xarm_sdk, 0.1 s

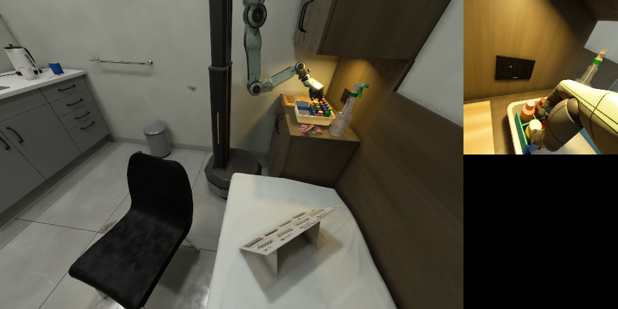R 592 82 925, 32 12 -94, 69 -71 14, 21, tips 19 28 149, 20 82 150, 8 54 77, -14 52 68. Base. Camera 164 -1278 1375, -11 78 -62, 99 17 3
arm.set_servo_cartesian([592.1, 82.0, 924.8, 171.7, -18.1, 46.5])
arm.set_gripper_position(155)
arm.move_thumb(19.3, 28.0, 148.6)
arm.move_index(20.0, 82.1, 150.0)
arm.move_middle(8.2, 54.2, 76.6)
arm.move_ring(-14.2, 51.5, 68.1)
base.move(0.0, 0.0, 0.0)

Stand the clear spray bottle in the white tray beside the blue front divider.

arm.set_servo_cartesian([592.1, 82.0, 958.7, 171.8, -18.0, 46.4])
arm.set_gripper_position(213)
arm.move_thumb(19.3, 23.0, 148.6)
arm.move_index(19.6, 89.8, 150.0)
arm.move_middle(8.2, 52.2, 85.6)
arm.move_ring(-14.2, 50.8, 73.5)
